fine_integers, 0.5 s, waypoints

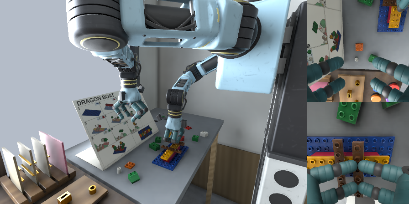R 281 50 49, 0 0 -100, 4 -100 0, 0, tips 19 -8 108, 19 8 108, -19 8 107, -19 -8 108. L 399 209 191, 0 0 -100, -100 -2 0, 38, tips 19 27 112, 19 -27 112, -19 -27 112, -19 27 112. Base. Camera 11 646 421, 52 -81 -26, -84 -54 0
28149,5048,4947,31376,567,10,5,1858,-813,10800,1857,813,10782,-1857,760,10730,-1857,-761,10778,39916,20935,19120,22472,-21938,-27,3841,1852,2745,11173,1857,-2715,11196,-1857,-2699,11170,-1857,2734,11189,0,0,0

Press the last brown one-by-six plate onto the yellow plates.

28569,2104,5090,31175,3112,-79,0,1857,-517,10529,1857,230,10388,-1857,255,10408,-1857,-228,10304,39916,20944,19119,22480,-21949,-42,3820,1852,2778,11178,1857,-2786,11197,-1857,-2722,11179,-1857,2757,11198,-7,4,2
